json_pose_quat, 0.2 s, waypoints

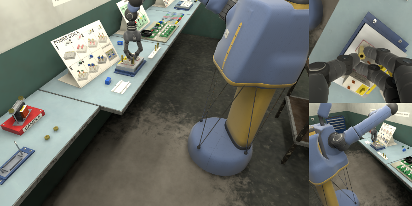R 736 -105 926, -1 0 -100, 99 11 -1, 0, tips 0 -12 176, 15 14 178, -15 1 173. Base. Camera 751 1184 1579, -10 -77 -63, -99 11 3
{"arm": {"position": [0.736, -0.105, 0.926], "rotation": [0.005, -0.669, -0.744, 0.002], "gripper": 0.000, "thumb": [0.000, -0.012, 0.176], "index": [0.015, 0.014, 0.178], "middle": [-0.015, 0.001, 0.173]}, "base": [0.000, 0.000, 0.000]}

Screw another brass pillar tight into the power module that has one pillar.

{"arm": {"position": [0.738, -0.105, 0.930], "rotation": [0.003, -0.586, -0.810, 0.000], "gripper": 0.006, "thumb": [0.000, -0.017, 0.176], "index": [0.015, 0.019, 0.177], "middle": [-0.015, 0.007, 0.173]}, "base": [-0.001, 0.000, 0.000]}
